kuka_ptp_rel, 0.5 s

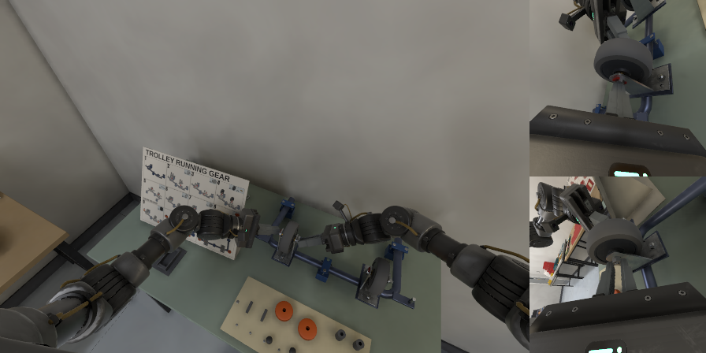R joints 47 26 -72 67 -48 27 66, 505 -47 136, -10 89 -44, 74 -23 -63, 12. L joints 23 19 -32 76 -51 1 134, 534 40 136, 28 -89 -37, -55 17 -82, 0. Torso joints 926. Base. Camera 130 13 816, 68 10 -73, 15 -99 0

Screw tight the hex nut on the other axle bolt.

R: PTP_REL {A1 4.86, A2 -17.89, A3 -29.69, A4 -42.50, A5 14.80, A6 55.90, A7 33.79}
R: GRIP(0.0)
L: PTP_REL {A1 0.01, A2 -0.07, A3 -0.05, A4 -0.11, A5 0.05, A6 -0.02, A7 -0.08}
